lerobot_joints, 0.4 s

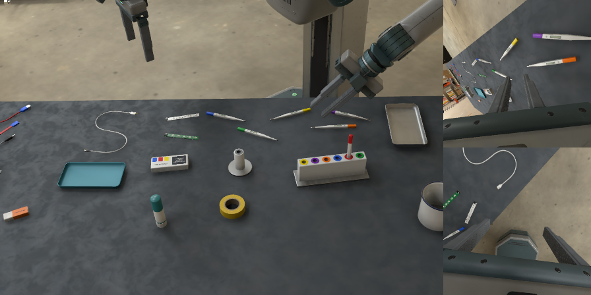R joints 111 -5 -97 50 -68 97 -125, 684 91 163, 0 0 -100, 0 -100 0, 128. L joints 54 126 -68 124 -44 39 24, 367 550 80, 58 -34 -74, -48 59 -65, 30. Torso joints 530. Camera 1103 1466 1046, -31 -66 -68, -86 49 -9
{"right_j1.pos": 111.0, "right_j2.pos": -5.2, "right_j3.pos": -97.0, "right_j4.pos": 50.1, "right_j5.pos": -68.4, "right_j6.pos": 96.7, "right_j7.pos": -124.7, "right_grip.pos": 100, "left_j1.pos": 54.3, "left_j2.pos": 126.1, "left_j3.pos": -68.0, "left_j4.pos": 123.9, "left_j5.pos": -44.0, "left_j6.pos": 39.2, "left_j7.pos": 24.1, "left_grip.pos": 23, "t1.pos": 529.6}

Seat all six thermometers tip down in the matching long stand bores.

{"right_j1.pos": 111.1, "right_j2.pos": -5.3, "right_j3.pos": -96.9, "right_j4.pos": 49.9, "right_j5.pos": -68.3, "right_j6.pos": 96.8, "right_j7.pos": -124.7, "right_grip.pos": 100, "left_j1.pos": 47.5, "left_j2.pos": 123.8, "left_j3.pos": -58.4, "left_j4.pos": 127.6, "left_j5.pos": -55.0, "left_j6.pos": 43.7, "left_j7.pos": 21.8, "left_grip.pos": 23, "t1.pos": 528.3}
